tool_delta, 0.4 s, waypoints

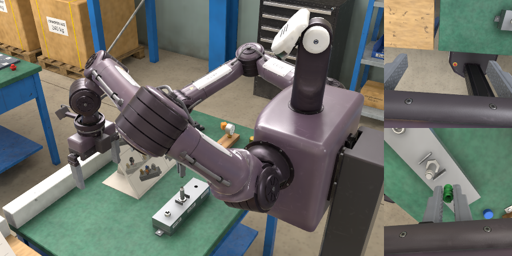R -55 904 1121, 0 100 0, -39 0 92, 13. L -243 620 776, 0 100 0, 57 0 82, 110. Base. Camera 1064, -1 54 84, 100 2 0

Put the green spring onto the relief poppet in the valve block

R573434506500501500496 L500500500 B500500500
